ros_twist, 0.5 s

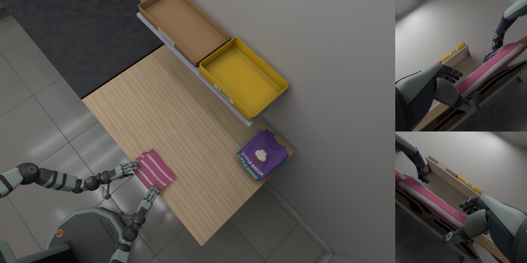R 598 -53 813, 74 41 -54, 55 9 83, 72, tips 12 -3 104, 18 81 105, 3 82 105, -10 82 102. L 591 85 811, 78 -30 -55, -56 3 -82, 71, tips 12 2 105, 18 -81 106, 3 -81 105, -11 -82 102. Base. Camera 678 -214 1963, 24 22 -95, 78 -62 6

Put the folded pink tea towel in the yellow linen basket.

right_twist: {linear: {x: 0.058, y: 0.004, z: -0.001}, angular: {x: 0.00, y: 0.00, z: 0.00}}
right_gripper: {position: 0.072}
right_thumb: {thumb_x: 0.000, thumb_y: 0.000, thumb_z: 0.000}
right_index: {index_x: 0.000, index_y: 0.000, index_z: 0.000}
right_middle: {middle_x: 0.000, middle_y: 0.000, middle_z: 0.000}
right_ring: {ring_x: 0.000, ring_y: 0.000, ring_z: 0.000}
left_twist: {linear: {x: 0.056, y: 0.003, z: -0.001}, angular: {x: 0.00, y: 0.00, z: 0.00}}
left_gripper: {position: 0.071}
left_thumb: {thumb_x: 0.000, thumb_y: 0.000, thumb_z: 0.000}
left_index: {index_x: 0.000, index_y: 0.000, index_z: 0.000}
left_middle: {middle_x: 0.000, middle_y: 0.000, middle_z: 0.000}
left_ring: {ring_x: 0.000, ring_y: 0.000, ring_z: 0.000}
cmd_vel: {linear: {x: 0.000, y: 0.000}, angular: {z: 0.000}}
